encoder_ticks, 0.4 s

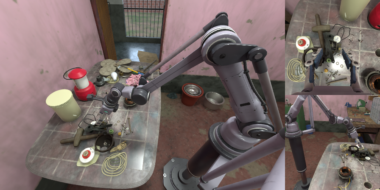R joints -36 42 139 9 59 163, 486 386 857, 34 40 -85, 77 -64 0, 62. Camera 64 430 1388, 55 -43 -71, -62 -79 0
1643,2521,3624,2147,2719,3903,62

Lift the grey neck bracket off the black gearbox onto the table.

1602,2644,3568,2104,2744,3973,62
